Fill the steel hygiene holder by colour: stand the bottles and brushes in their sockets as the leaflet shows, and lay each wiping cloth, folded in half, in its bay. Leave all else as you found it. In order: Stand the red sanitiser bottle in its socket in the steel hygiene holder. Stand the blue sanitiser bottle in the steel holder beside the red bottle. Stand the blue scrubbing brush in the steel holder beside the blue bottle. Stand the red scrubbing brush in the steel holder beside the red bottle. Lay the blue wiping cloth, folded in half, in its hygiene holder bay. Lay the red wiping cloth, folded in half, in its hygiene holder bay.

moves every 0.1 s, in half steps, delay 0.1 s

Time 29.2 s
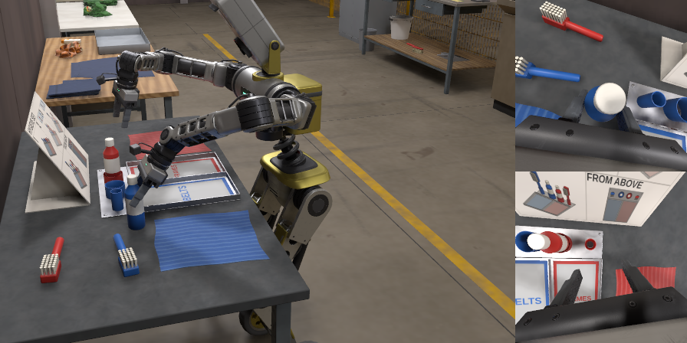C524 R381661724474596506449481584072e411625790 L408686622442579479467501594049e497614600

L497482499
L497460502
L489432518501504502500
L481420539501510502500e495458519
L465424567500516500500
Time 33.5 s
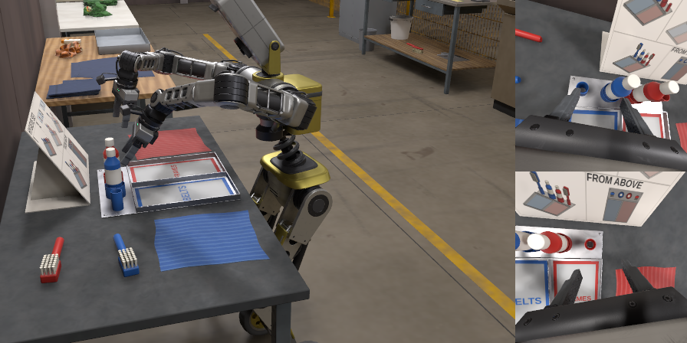C524 R381661725474596506449481584072e411625790 L397669658441581496480490597072e482604614

L524520394521446492500
L525520395521444492500e534512471
L523520396523444491500e532510475
L524518398523446491500
L526520397520446491500
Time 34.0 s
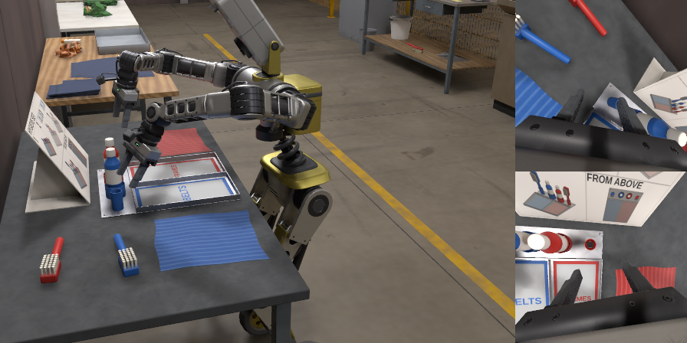C524 R381661725474596506449481584072e411625790 L404674628452587486433474569060e493608605

L524518398520446491500
L524516398521446492500
L525518400521444492500
L525518400523444491500
L523518401523446491500
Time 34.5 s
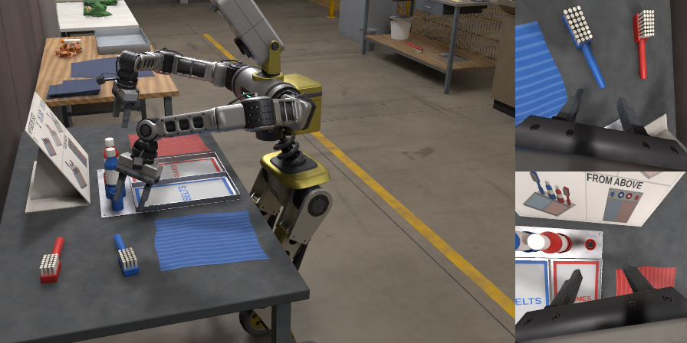C524 R381661724474596506449481584072e411625790 L411680600468593484406471519060e499614599

L523518404521448492500
L521516414517452493500e486514504
L517512430513462495500
L512508449510472497500
L507506473505484497500
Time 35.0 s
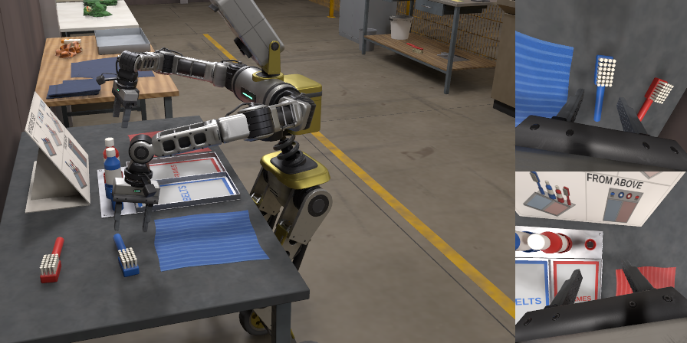C524 R381661724474596506449481584072e411625790 L417684575481598491407479470060e497620599

L503502489502494499500
hold
hold
hold
L496514498
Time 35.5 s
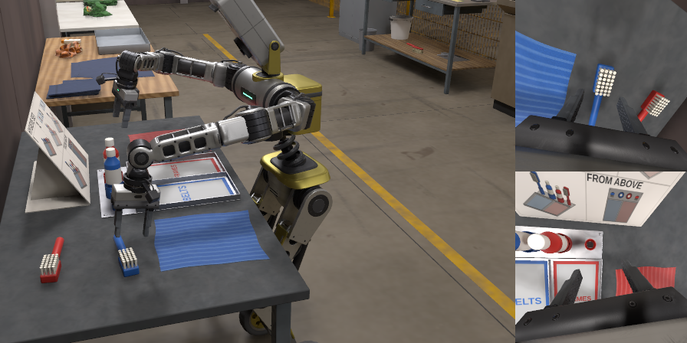C524 R381661724474596506449481584072e411625790 L418685572483598492409481462060e496621599

L494530497
L489546497
L487556498500498500500
L489558497
L490552494
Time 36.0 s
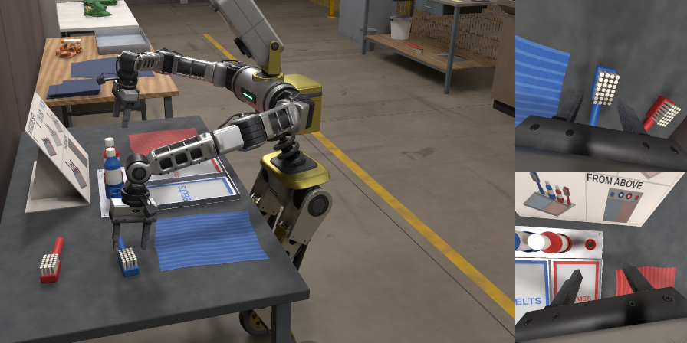C524 R381661724474596506449481584072e411625790 L416696571483598492410481461060e492626600

L491540496
L495528499500500500460
L497516499500500500460
L499506498500500500460
L500508500500500500490
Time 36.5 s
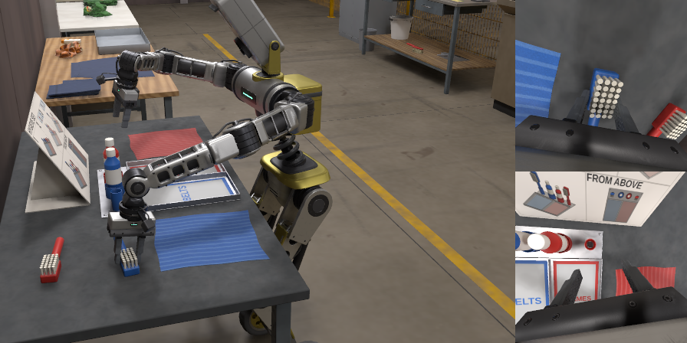C524 R381661725474596505449481584072e411625789 L414703570483598492410481461042e488632602

L500508500500500500490
L500508500500500500490
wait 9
L500490500
L500468500
R500500500 L499438503502496503490
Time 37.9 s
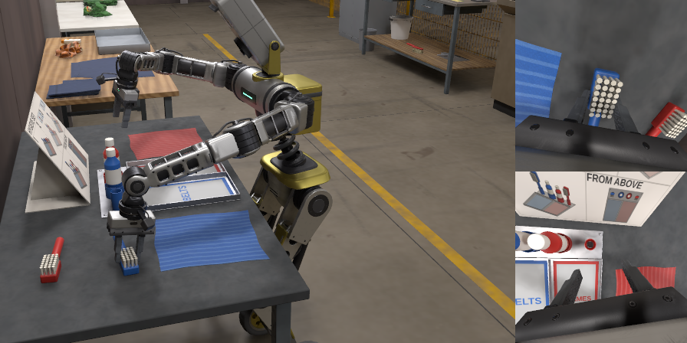C524 R381661724474596506449481584072e411625790 L414702570483598492410481461040e488632602

L498416508507492508490
L494416522517482518490
L488428535528472528500
L485438541535468533500e556480477
L483444542538466533500
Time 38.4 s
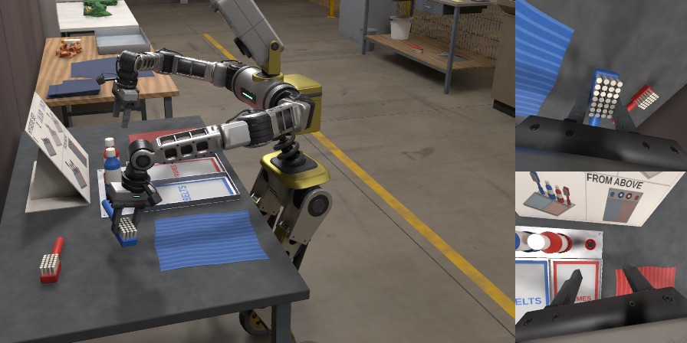C524 R381661724474596506449481584072e411625790 L412682576467594503421475444040e497624598

L485448541540464532500
L485450541540464530500
L486450540543466526500
L486450540546468524500
L487452538548468523500
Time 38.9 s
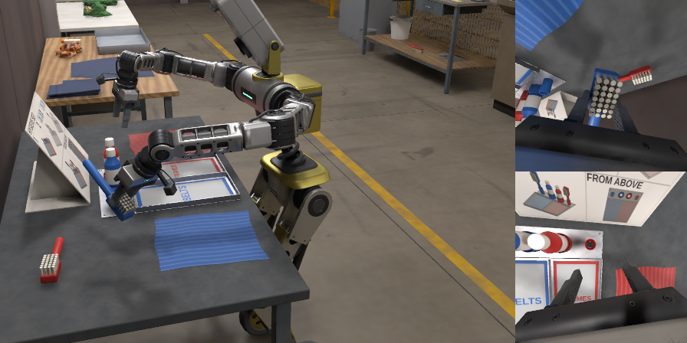C524 R381661725474596506449481584072e411625790 L408667587438576521453485413040e511623593

L489452537551470519500
L488452535551472516500
L488454535552472514500
L490454534554474513500e521502497
L491452533554476510500
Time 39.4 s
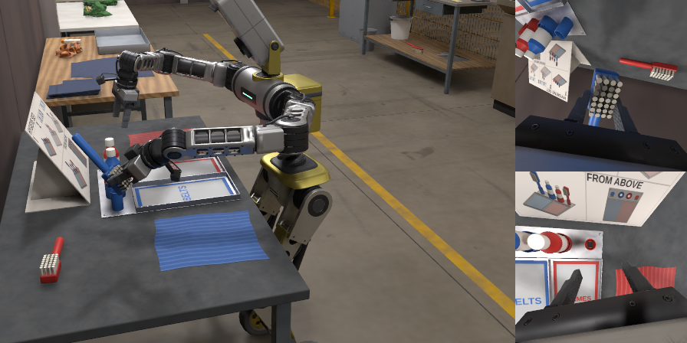C524 R381661724474596506449481584072e411625790 L404653598419548532481530407040e521625591

L491452533555476507500
L490456531555476507500
L490456531557478506500
L492456530557480506500
L492460530557482506500
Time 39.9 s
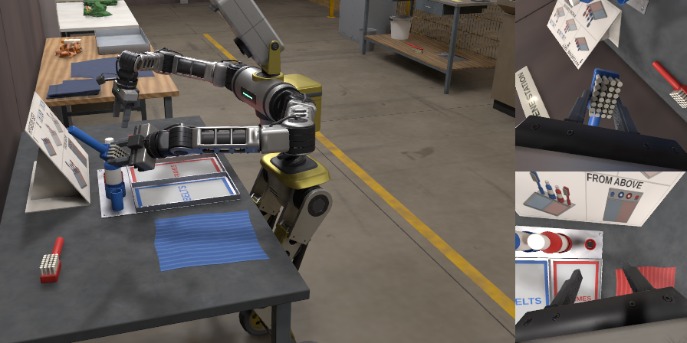C524 R381661724474596506449481584072e411625790 L402641606410527533495571430040e524626591

L493466532558482504500
L491472533559482503500
L491478533559484503500
L492488535557486502500
L491494536557484502500
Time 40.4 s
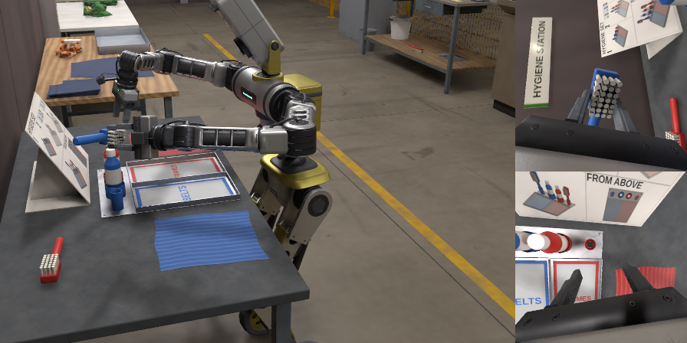C524 R381661725474596506449481584072e411625790 L400634615404507526501598478040e524627591

L490500538558484501500
L490508538560486500500
L492512537558486501500
L491514540558486501500
L492516542559486503500
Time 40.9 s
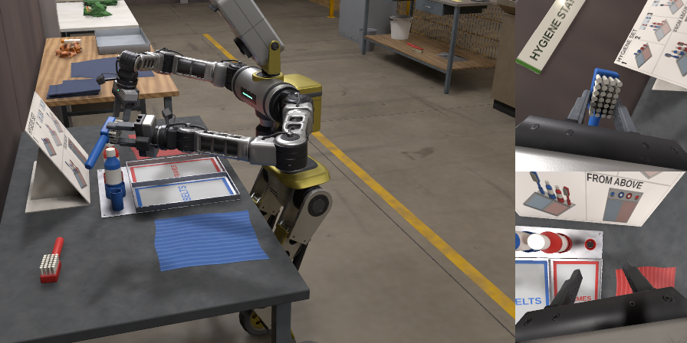C524 R381661724474596506449481584072e411625790 L397635625401495512499594535040e519636591

L491518540559486503500
L491518540559486503500
L489518541558486501500
L489520541557484502500
L492520542558484504500
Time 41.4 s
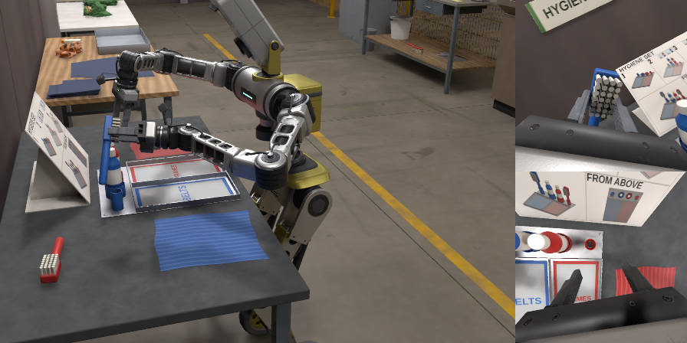C524 R381661724474596506449481584072e411625790 L394640637401492494490560580040e507651595

L492520542558484504500e445550541
L492522542558484504500e444544547
L492524537552486502500e451548551
L491526533545488502500e462546550
L495532524531492501500e479536535
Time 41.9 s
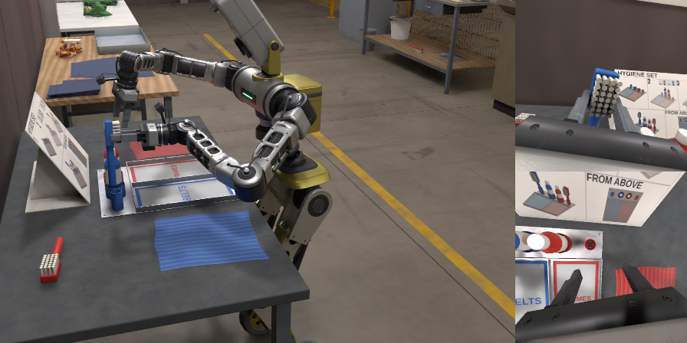C524 R381661725474596506449481584072e411625790 L392647648403497476476511596040e493665607

L498534513514496501500e498526520
L499524503505498501500e502514508
hold
hold
hold
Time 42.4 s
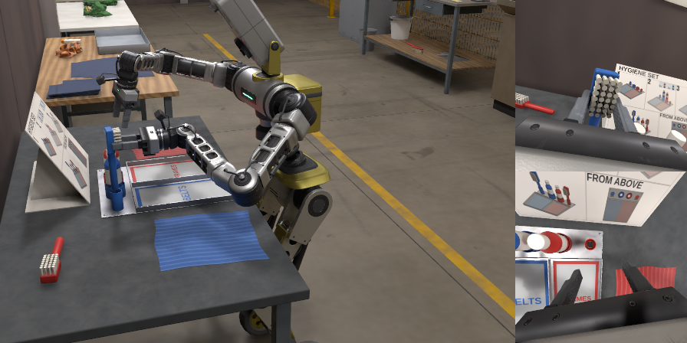C524 R381661724474596506449481584072e411625790 L391653650404499472472500596040e490671613

hold
hold
L501512502
L502528503
L502542503
L501550502
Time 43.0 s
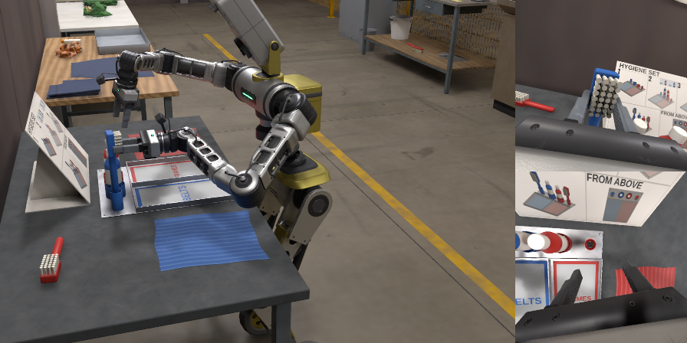C524 R381661724474596506449481584072e411625790 L392656650404499472472500596040e491673613

L500550500
L500544500e513512502
L500534500
L502524499
L501514502
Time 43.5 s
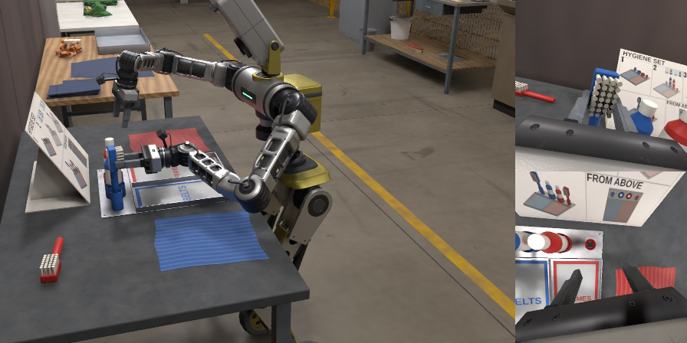C524 R381661724474596506449481584072e411625790 L392668650404499472472500596040e495677615

L500504500
hold
hold
L500500500500500500524
hold
hold
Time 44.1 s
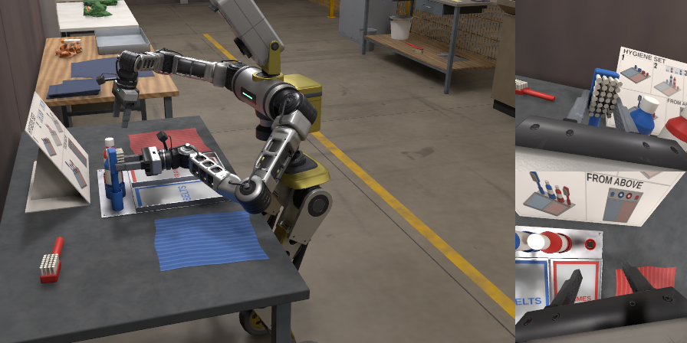C524 R381661725474596506449481584072e411625790 L392669651404499473473500596057e495678615

hold
L508500502
L525498507
L549498513
L572496521e532508488
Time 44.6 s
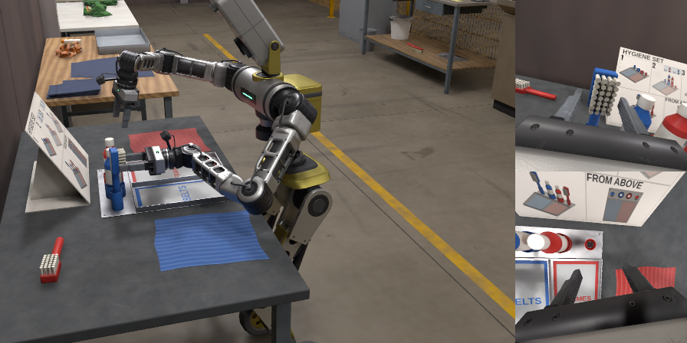C524 R381661725474596506449481584072e411625790 L396669652404499473473500596064e497679614

L579498509507494492500
L576504488517486478500
L559510466526478469500
L538512450530472464500
L526514445533470462500e477492504
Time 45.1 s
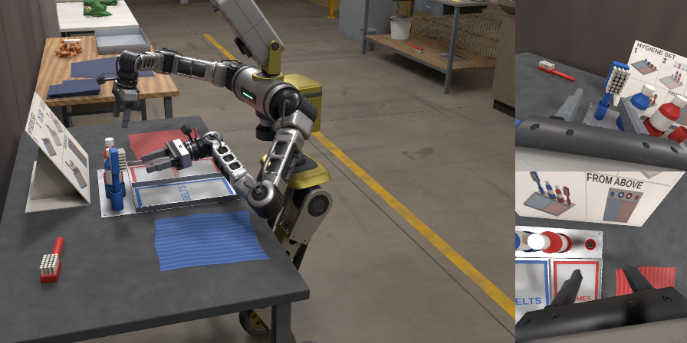C524 R381661724474596506449481584072e411625790 L415670649409520463461492592064e504681612

L523514445535468461500e471490505
L523512445534464464500e469492511
L524512446534462466500
L523510452531464470500
L519508461528468477500e477444469
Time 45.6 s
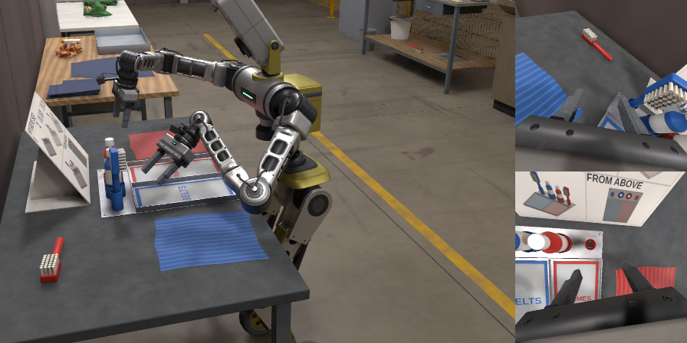C524 R381661724474596506449481584072e411625790 L421673634438562451430483569064e497679615

L518506467524470481500e489400433
L523506459525466479500e495396440
L525508455530460476500e501412458
L525506455531454477500e502428471
L525506460532452479500e502442480
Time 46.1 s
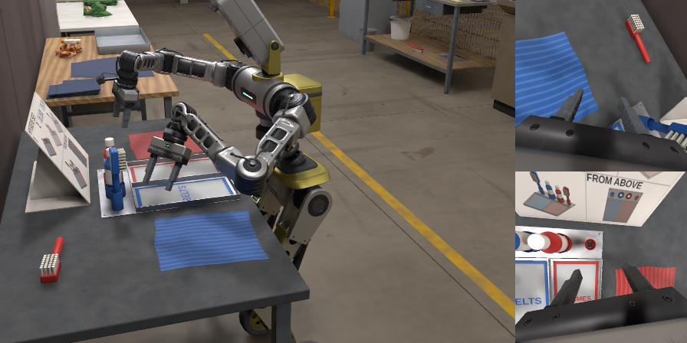C524 R381661724474596506449481584072e411625790 L428676621473586456406487532064e494654602

L523506464530454480500e504452484
L520504467527460482500e505462488
L517502474520468486500e505472493
L511502482515478489500e503472494
Re501496502 L506502490509486495500e506484494
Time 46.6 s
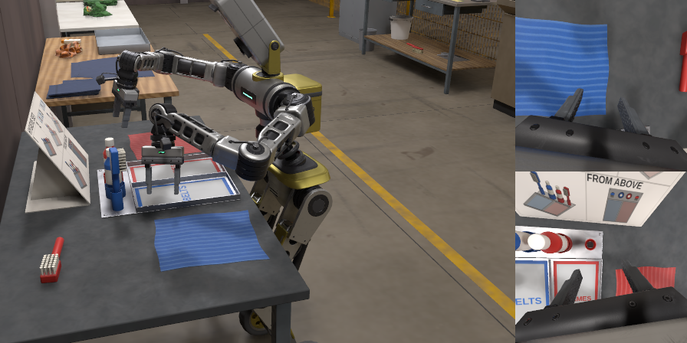C524 R381661724474596506449481584072e411625790 L433677613500596472400499496064e495644599

Le503496498
hold
hold
L500500500
B497500503
B488500511
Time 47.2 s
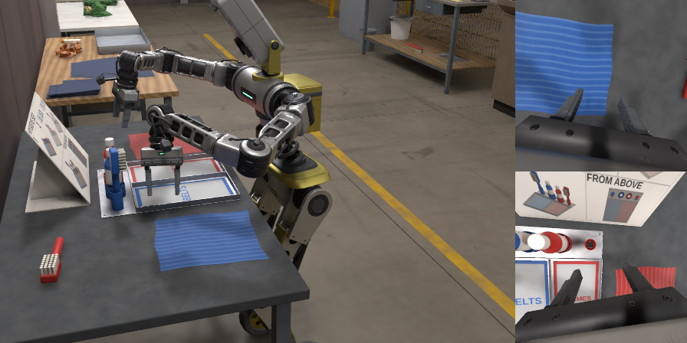C524 R381661724474596506449481584072e412624790 L433677613501596473400499493064e496643599

B476500522
L504498500500500500500 B465499533
R503498498 B455498542
B447497549
L503498501 B442497555
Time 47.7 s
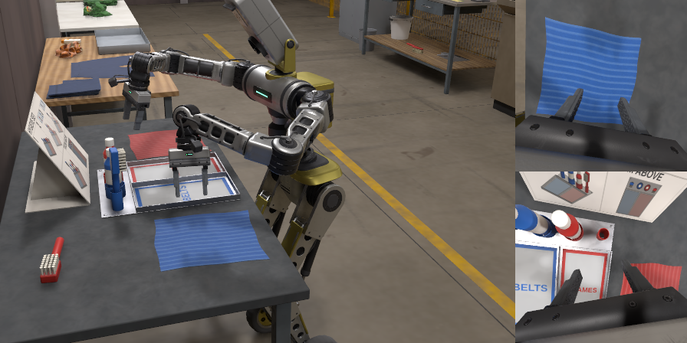C524 R394662718474596503441481579072e418624786 L457677612504596473401500483064e521643604

B438497559
B436497560
B437496559
B440496557
B445497553
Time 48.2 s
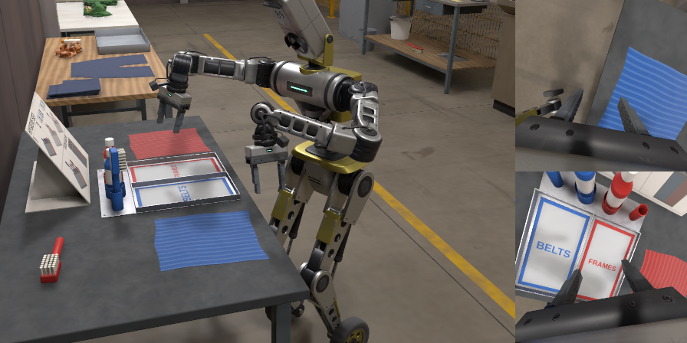C524 R427661709473596497425481563072e435624780 L513677620510596475408500462064e576643626

B452498546
B460499538
B470499528
L497502499 B482500517
R496502500 L495502499 B494500507
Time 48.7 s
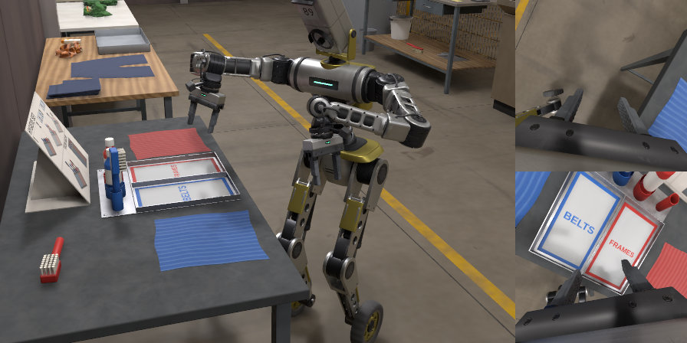C524 R452661707474596493416481550072e448624779 L551676633514596477415499447064e612643649

B505500505
B514500512
B523501521
R502500496 B533501529
L502502499 B541501537
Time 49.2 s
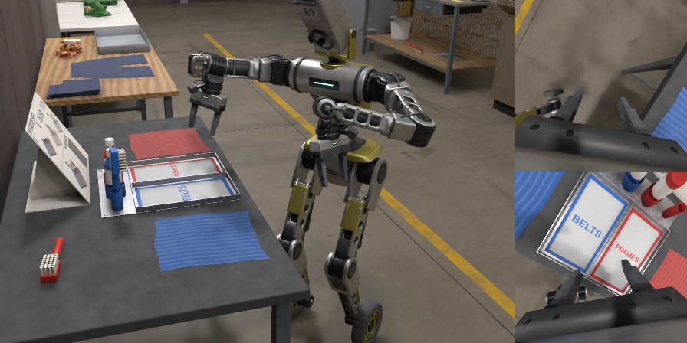C524 R452661698475596491413481546072e446624770 L555676629515596477418500443064e615643648

B548502544
L502500499 B554503549
B559503553
B563503557
B566503559
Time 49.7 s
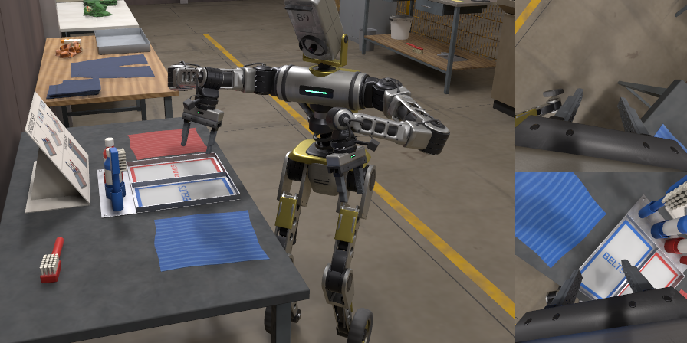C524 R452661654477596487407481531072e433624724 L565677604519596480429500430064e621643633

R502500499 B567504560
L502502499 B566504560
B564504558
B561503554
B556503550
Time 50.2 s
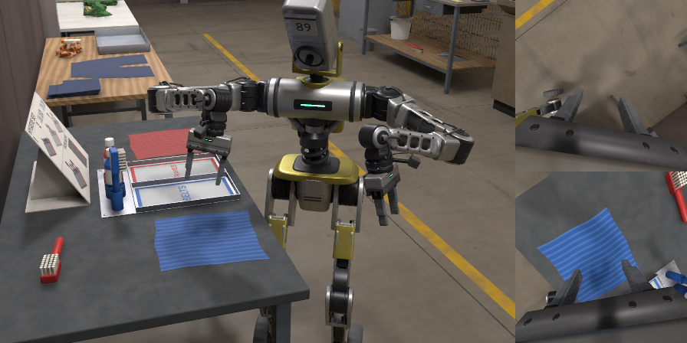C524 R463661597480596482402481508072e429624660 L584677574523596485447500415064e633643616

B550502545
B543501539
L498498501 B535501532
B526501524
R499498503 B517500516
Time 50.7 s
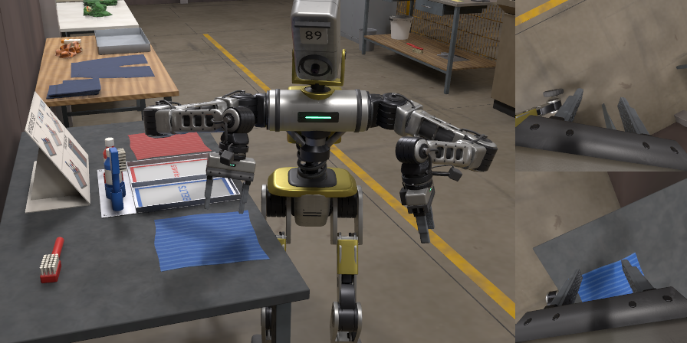C524 R479662558483596480402481492072e435624615 L602677555525596489461500408064e643643605

R498498504 L498498501 B508500507
hold
hold
R500500500
hold
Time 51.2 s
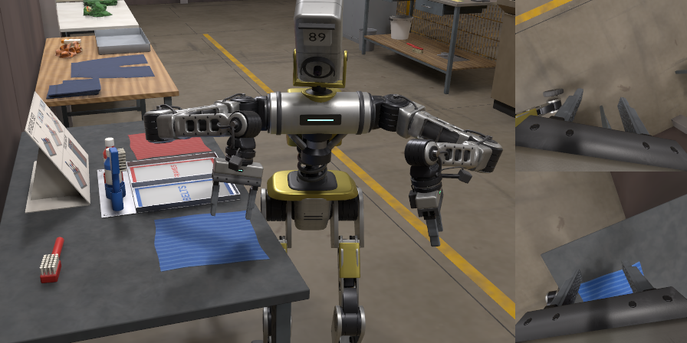C524 R482661553484596479402481489072e436624608 L606677553525596490464500407064e645643603

hold
hold
R483504503
R459508505
R432514510
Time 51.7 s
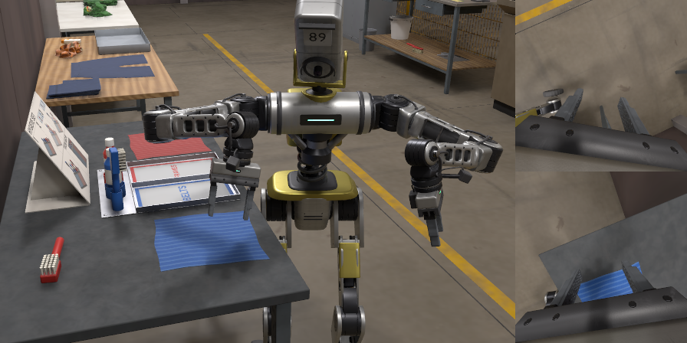C524 R479662553484596479402481490072e435625609 L606677553525596490464500407064e645643603

R410518513
R393522516
R385524516
R380524517
R380524517501500502488
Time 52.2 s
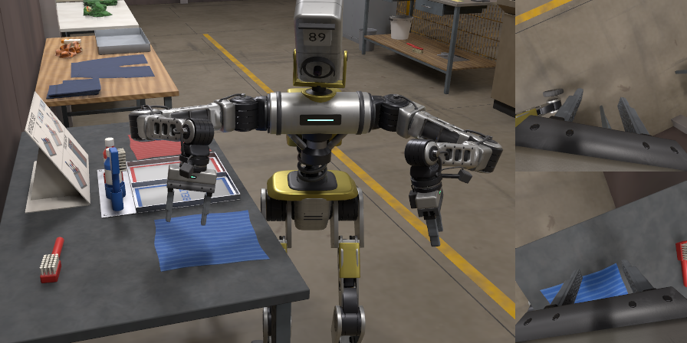C524 R452668556484596479402482489072e423629625 L606677553525596490464500407064e645643603

R380524517
R380526517
R380526517500500500500
R382524516
R382524516
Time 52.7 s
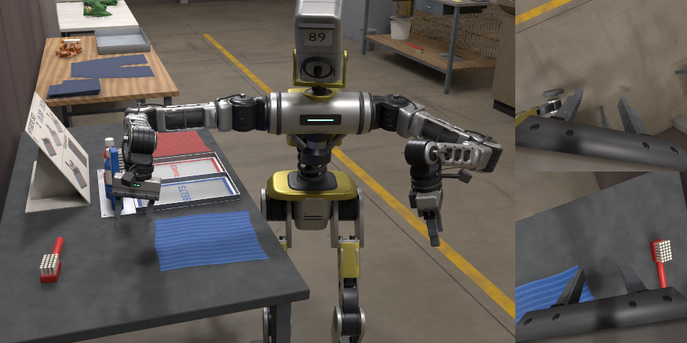C524 R418675561484597479402482489060e416633641 L606677553525596490464500407064e645643603

R381524518501500502500
R381524518
R382524516
R390522513500500500500e504496486 Le499500498
R403520512
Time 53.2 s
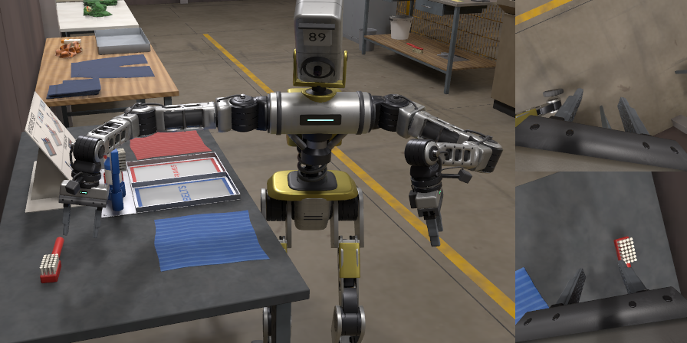C524 R385682566484597480402482489060e415634646 L606677553525596490464500407064e645643603

R426514508
R452510505
R478504501
hold
hold
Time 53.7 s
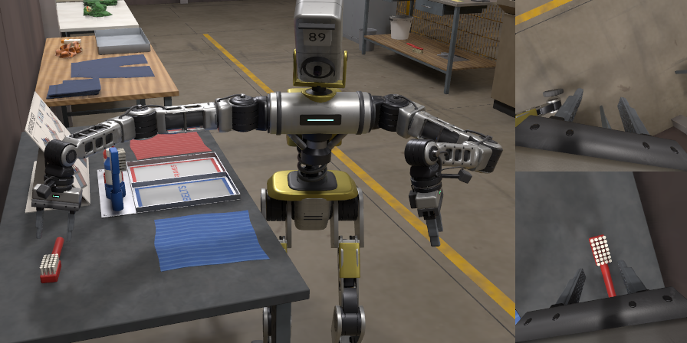C524 R370685568484597480402482488060e416634641 L606677553525596490464500407064e645643603

R498514497
R493530492
R490546490501500502500
R490556490
R488556491
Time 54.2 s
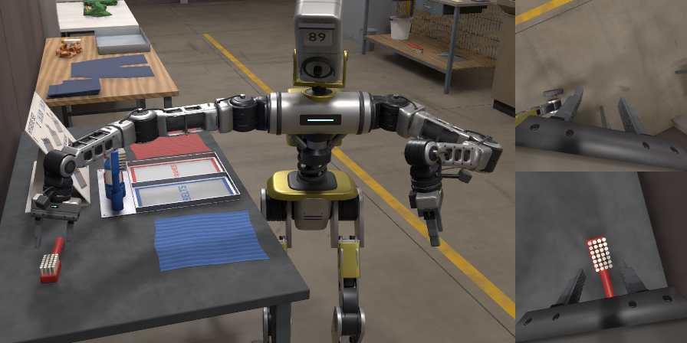C524 R369692566483597480403481489060e417635638 L606677553525596490464500407064e645643603

R490552490
R492540491
R494526494500500500460
R496514498500500500460
R499506498500500500460
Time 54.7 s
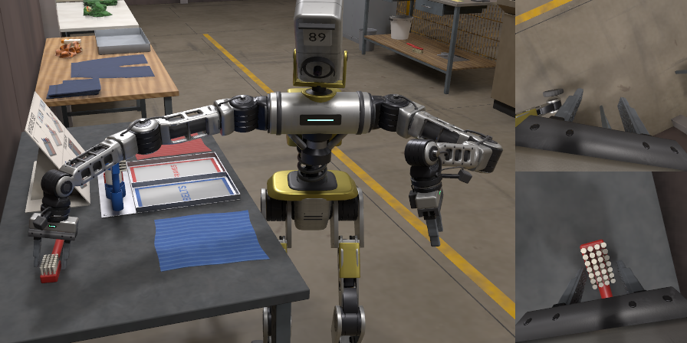C524 R367703564484597480402481488041e420640631 L606677553525596490464500407064e645643603

R497506499501500502490
R498506501501500502490
R498506501501500502490
R498506501500500500490
hold
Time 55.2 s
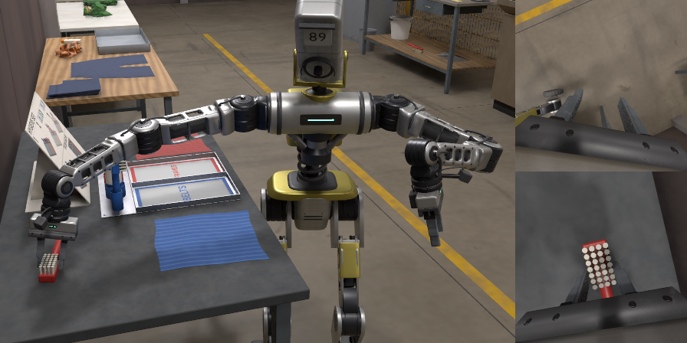C524 R367703564483597480403481488040e420640631 L606677553525596490464500407064e645643603

hold
R497486499
R500462500
R506432499496500500500
R519416496491502501500
